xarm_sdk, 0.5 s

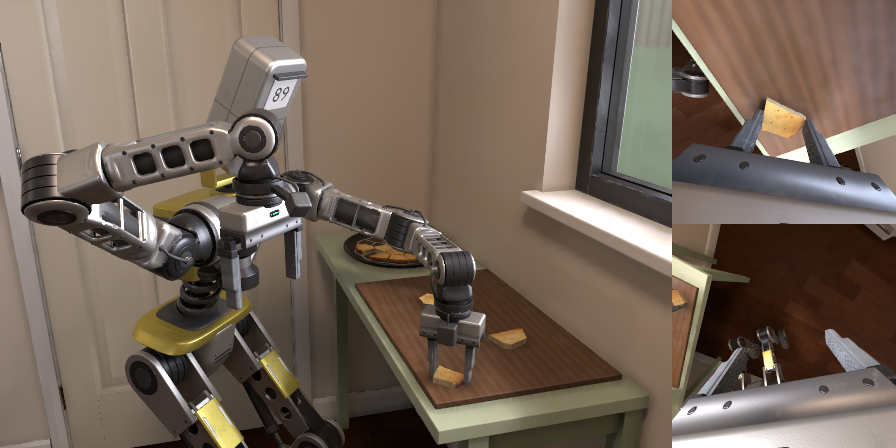R 358 -345 317, 0 0 -100, -13 -99 0, 110. L 523 1 35, 0 0 -100, 100 5 0, 55. Base. Camera 815 -972 650, -46 84 -31, 88 47 -2
right.set_servo_cartesian([357.5, -345.0, 317.3, -179.9, 0.2, -7.2])
right.set_gripper_position(850)
left.set_servo_cartesian([522.6, 1.0, 35.2, -179.9, -0.1, 93.1])
left.set_gripper_position(426)
base.move(0.0, 0.0, 0.0)

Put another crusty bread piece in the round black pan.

left.set_servo_cartesian([521.1, 3.6, 52.3, -180.0, -0.1, 92.5])
left.set_gripper_position(401)
